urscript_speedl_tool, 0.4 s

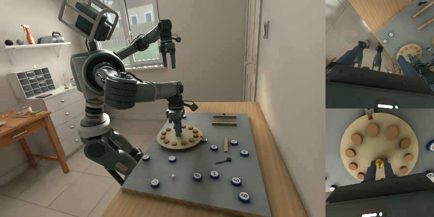R 24 396 707, 0 100 0, -31 0 -95, 22. L 21 128 1013, 0 100 0, 36 0 -93, 110. Base. Camera 453, -5 36 93, 99 13 0

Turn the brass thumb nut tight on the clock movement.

speedl(in_tool([0.000, 0.000, 0.000, 0.00, 0.00, 0.12]), a=5) # right
rq_move(255) # right
speedl(in_tool([0.000, 0.000, 0.000, 0.00, 0.00, 0.00]), a=5) # left
rq_move(0) # left
set_base([0.000, 0.000, 0.000])
